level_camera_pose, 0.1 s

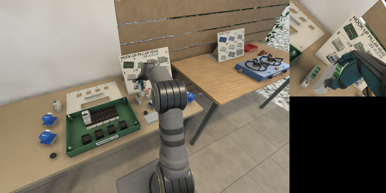R -24 522 635, 0 100 0, -29 0 96, 39, tips 13 10 105, 18 62 105, 3 63 105. Base. Camera 679, 0 70 71, 100 0 0
R494631409500600500471500596039t500500500i500500500m500500500 B500500500

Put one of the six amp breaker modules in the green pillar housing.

R478630401500600499467501594025t503524495i499484496m500493498
